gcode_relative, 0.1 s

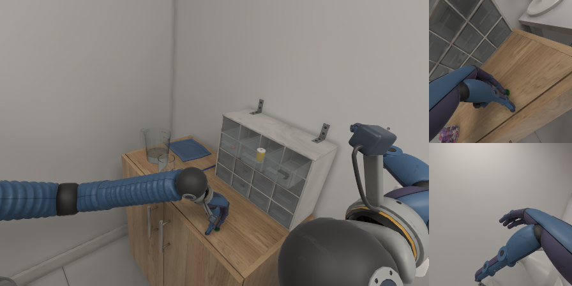R 743 -354 521, 87 46 17, 46 -89 7, 116, tips 15 -27 139, 23 111 142, 6 111 142, -11 111 137. L 772 8 19, -3 0 -100, -100 0 3, 16, tips 16 -18 145, 15 -63 142, 6 -36 80, -9 -31 70. Camera 354 -378 634, 62 63 -47, 75 -66 10

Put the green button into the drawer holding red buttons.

T2 G91 G1 X-5.3 Y-0.2 Z0.0 A0.0 B0.0 C0.0 S14.4
